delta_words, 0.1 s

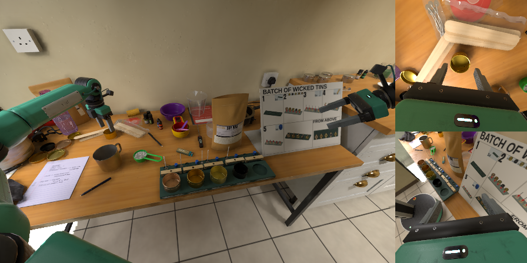R 449 284 443, -72 64 27, 35 0 94, 100. L -455 451 612, 0 100 0, 88 0 -47, 66. Base. Head 18 38. Camera 517, 0 62 79, 100 0 0

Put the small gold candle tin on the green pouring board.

R right 0 tipaway 0 L left 1 down 9 away 2 tipaway 0 close 2 B500500500 E499500
